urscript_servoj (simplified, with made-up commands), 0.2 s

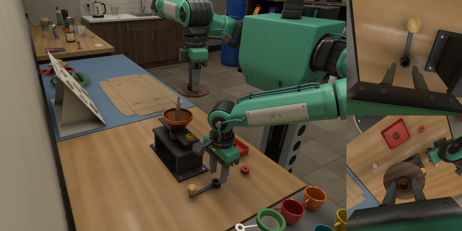R joints 112 13 -96 89 -68 89 97, 557 34 285, -1 1 -100, 39 92 0, 36. L joints 101 38 -118 101 96 -69 55, 576 200 48, -4 0 -100, -8 -100 0, 40. Torso joints 626. Base. Camera 1009 592 568, -49 -73 -48, -83 55 1
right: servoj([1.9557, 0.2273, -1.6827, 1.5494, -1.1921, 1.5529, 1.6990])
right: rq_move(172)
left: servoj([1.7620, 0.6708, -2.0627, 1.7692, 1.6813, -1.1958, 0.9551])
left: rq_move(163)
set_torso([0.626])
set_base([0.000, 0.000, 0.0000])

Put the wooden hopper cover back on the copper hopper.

right: servoj([1.9261, 0.2348, -1.6994, 1.4759, -1.2170, 1.5566, 1.6190])
right: rq_move(255)
set_base([0.000, 0.000, 0.0001])
